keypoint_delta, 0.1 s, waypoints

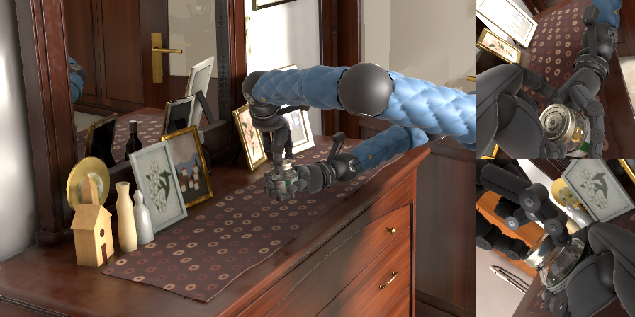R 66 581 1630, -27 3 -96, -96 1 27, 18, tips 17 31 120, 26 73 122, 6 58 121, -14 43 56. L 69 535 1661, 6 100 -3, -14 -2 -99, 23, tips 8 -22 122, 26 -78 124, 6 -44 64, -13 -42 57. Camera 688, -2 30 95, 100 5 0

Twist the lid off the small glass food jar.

R500500497482501504511500496t507541478i499487499m500482491r500499500 L498499500502500515497500488t518452478i495556470m500499499r500499499
